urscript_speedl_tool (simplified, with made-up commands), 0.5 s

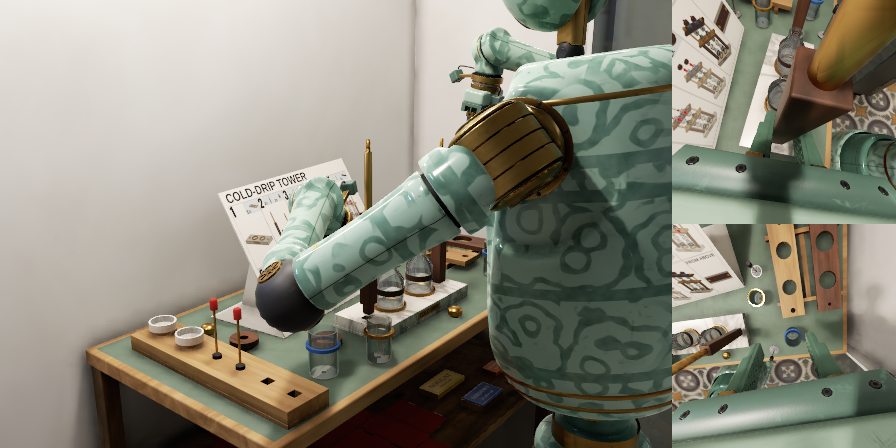R 309 254 1553, -14 98 10, 58 0 82, 54. L 56 426 1215, 45 71 54, 77 1 -64, 23. Base. Camera 564, 0 27 96, 100 2 0

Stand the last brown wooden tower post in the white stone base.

right: speedl(in_tool([0.000, 0.000, 0.000, 0.00, 0.00, 0.00]), a=5)
right: rq_move(129)
left: speedl(in_tool([-0.013, -0.007, 0.009, -0.03, 0.00, 0.02]), a=5)
left: rq_move(255)
set_base([0.000, 0.000, 0.000])
